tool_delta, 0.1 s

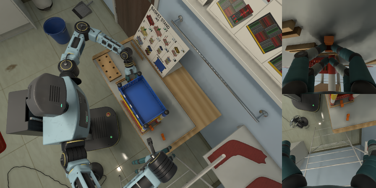R 86 729 -68, 0 100 0, 93 0 36, 112, tips 19 -86 119, 19 86 119, -19 87 118, -19 -86 119. L -12 1030 414, 21 76 -61, 95 0 32, 8, tips 18 12 131, 19 -13 131, -19 -6 131, -19 6 131. Base. Camera 1066, 4 95 31, 100 -4 0

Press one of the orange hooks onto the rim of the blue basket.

R500500500500500500500i500501499m500501500r500499500 L500500500500500500492t500491497i500514495m500509494r500490494 B500500500
